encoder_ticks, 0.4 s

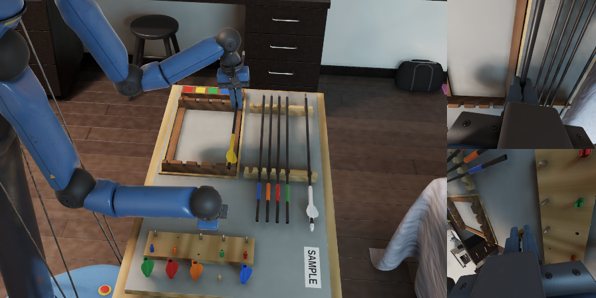R joints 7 12 87 39 -102 0, 509 -127 113, -1 62 -78, 1 -78 -62, 9. L joints 14 18 99 2 -109 76, 545 328 174, 14 0 -99, 99 0 14, 8. Torso joints 793. Base. Camera 626 -1285 1229, -6 79 -61, 100 9 1
2124,2189,3039,2494,889,2051,9,2212,2252,3174,2071,809,2917,8,793,0,0,2048

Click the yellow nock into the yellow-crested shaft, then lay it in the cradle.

2149,2218,2939,2691,916,2023,0,2212,2252,3175,2071,809,2917,0,794,0,0,2048
